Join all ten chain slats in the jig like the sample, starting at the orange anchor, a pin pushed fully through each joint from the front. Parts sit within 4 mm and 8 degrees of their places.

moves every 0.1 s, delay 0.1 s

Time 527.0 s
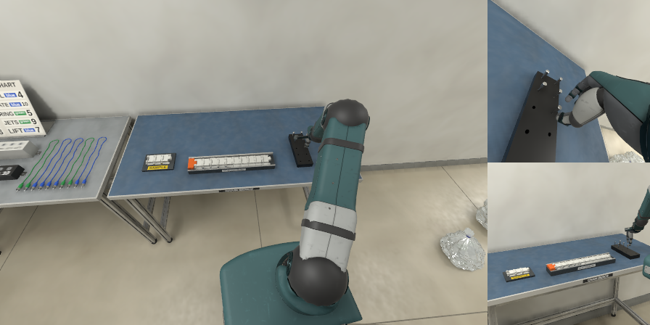C552 R580697432503599512529488595012t515528625i515567625m506543574e556583341

R499509501t500505500i500495500
R500504500t500505500i500495500
R500501500t500505500i500494500
Rt500505500i501494500
Rt500506500i501494500
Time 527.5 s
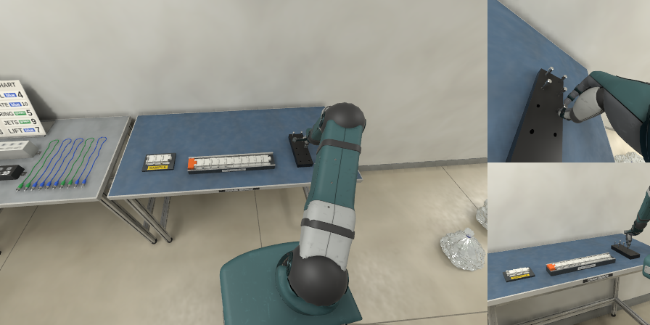C552 R579700432503599512529488595001t515535625i516560626m506543574e556585342

Rt500506500i501494500
Rt500504498i500496498
Rt501507497i501492497m500500497
Ri501493497
Rt501509498i501492498m500500497
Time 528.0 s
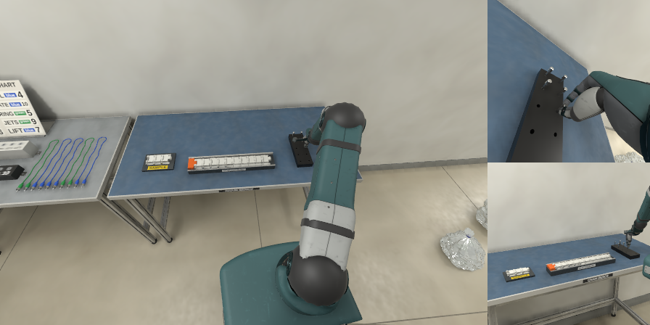C552 R579700432503599512529488595000t515537625i516557626m506543572e556585342

Rm500500497
hold
Rm500500497
R500498500
R500491500m500500497
R499483500500499499500
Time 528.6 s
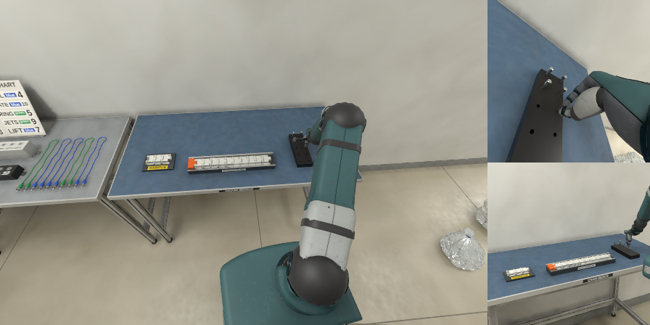C552 R579699432503599512529488595000t515537625i516557626m506544567e556584342

R494476498499493494500
R487474494497485488500t501508497m500501498
R471477487496474480500
R455482480495465474500
R444488474495460470500
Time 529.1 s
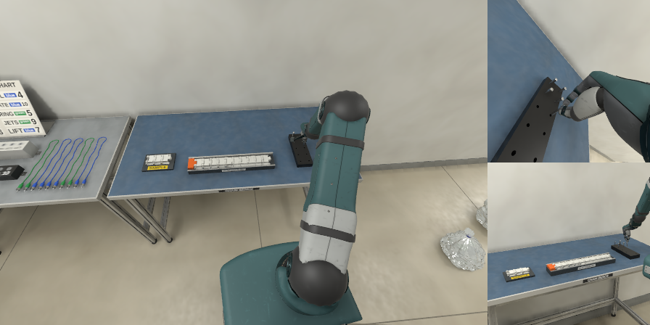C552 R569687427527596512491490599000t515537625i516557626m506545564e548571337

R439492470496459470500
R436496468497458470500
R435498467499458470500
R434501466501458470500
R435503465502458470500
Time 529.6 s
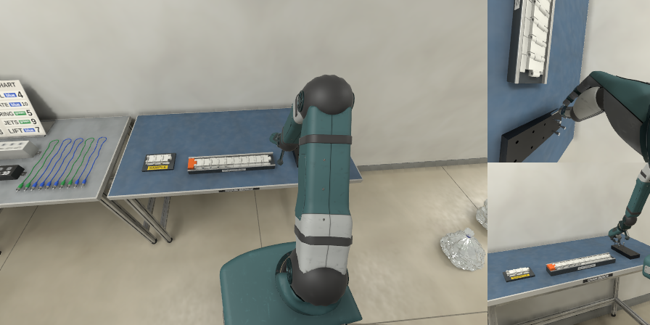C552 R538683412555571544426518565000t515537625i516557626m506545564e532560330

R436505465503457470500
R437506466505457470500
R439508467507458470500
R442510467509459471500
R446512469510460472500
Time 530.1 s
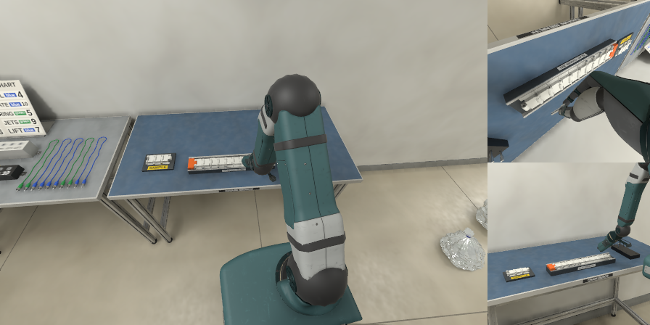C552 R506685396534536587420560506000t515537625i516557626m506545564e515561328

R451513473511463473500
R461515479511468476500
R471515484510474480500
R481514489508481484500
R490512494506487489500
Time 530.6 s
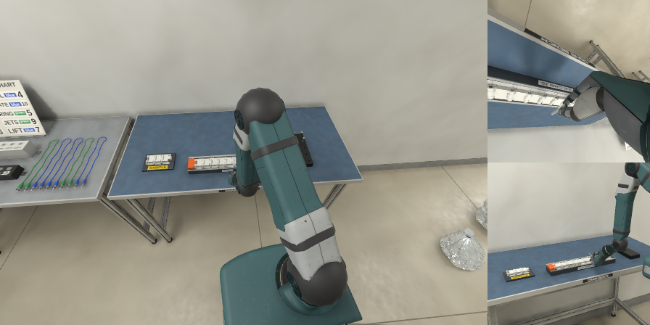C552 R486691386493513599455588485000t515537625i516557626m506545564e503569331

R495507497503493494500
R498503499
hold
R500500500500500500500
hold
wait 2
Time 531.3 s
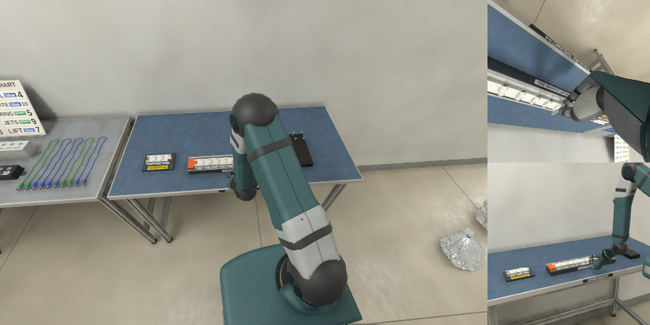C552 R484693386487511599461591485000t515537625i516557626m506545564e502571332

R501507500501500500500
R501515502502500500500
R500524503502500500500
R499529504
R500522504
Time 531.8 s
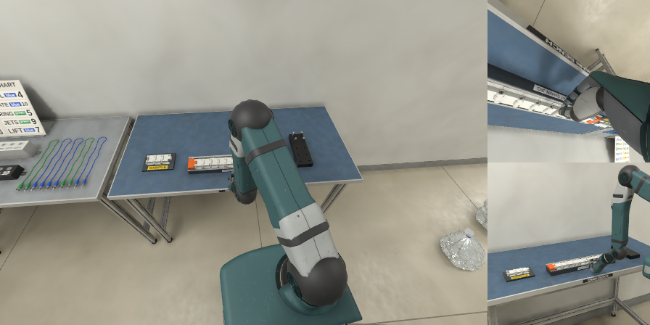C552 R484702387487509599461591487000t515537625i516557626m506545564e500581337

R500509505500500499500
R499502505
R499500506500500499500
R499500508500500499500
R500500508
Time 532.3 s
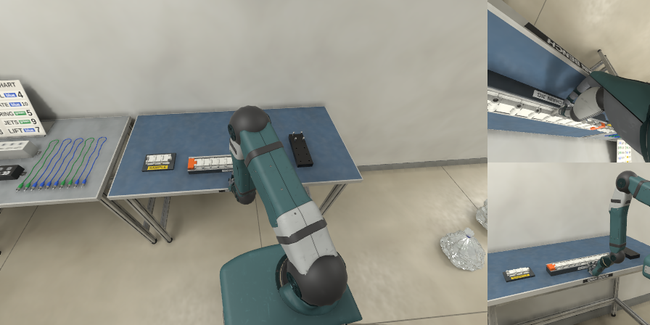C552 R484705390487509599462592487000t515537625i516557626m506545564e500584338

R500500508500500499500
R499499508
R499499506
hold
hold
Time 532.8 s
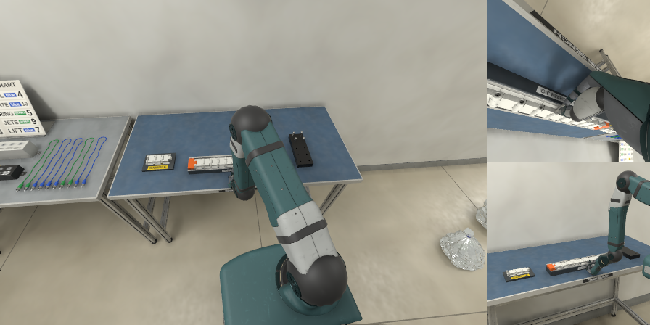C552 R484705393487509599463592487000t515537625i516557626m506545564e500584338

R501500500
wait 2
R500500500
hold
Rt500506499i501494498
Rt500502499i500498499
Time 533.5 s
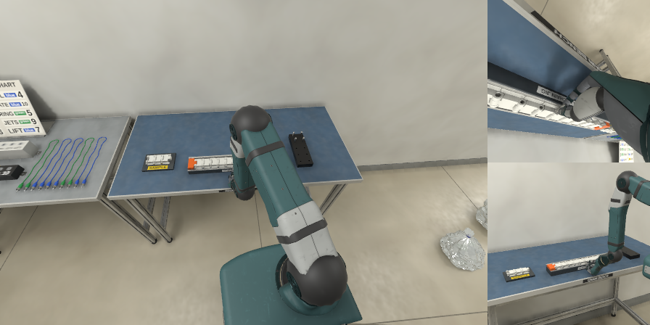C552 R484705393487509599463592487000t515537625i516557626m506545564e501584338

Rt500499500i500501500
Rt500497500i499503500
Rt500495500i499505500
Rt500495499i499505499m500500502
Rt500497500i500503500m500497505
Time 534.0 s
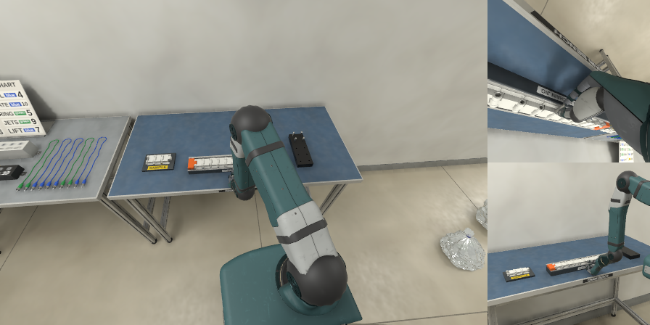C552 R484705393487509599463592487005t515533625i515561626m506545564e501584338

Rt500499500i500501500m500498505
Rm500500503
Ri500499500m500500502
Rm500500502
Rm500499503
Rm500500502
R501500496m500500502
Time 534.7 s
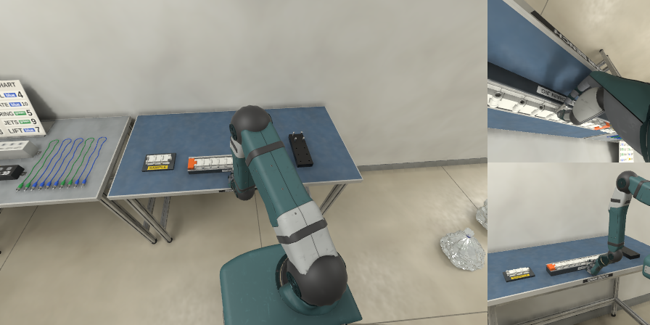C552 R484705393487509599463592487007t515531625i515563626m507542572e501584338

R501500492500499500500m500501502
R501500491
R501499492499499499500
R502493495492498494500
R504487499486497489500
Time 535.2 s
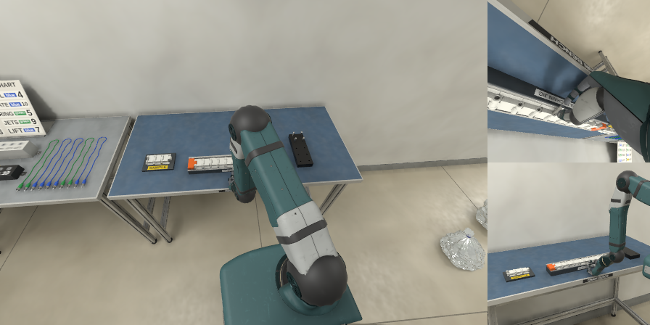C552 R484705389486511598465592485007t515531625i515563626m507543574e501581337

R503488502489498492500
R501495505
R500499508500500500500
R500500508502501501500
R500499508503501501500
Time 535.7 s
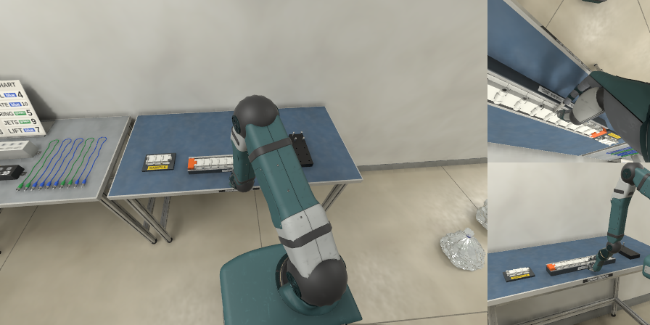C552 R485702391486524596474593473007t515531625i515563626m507543574e503574334

R500498509
R500498509
R499498508
R499499506
hold
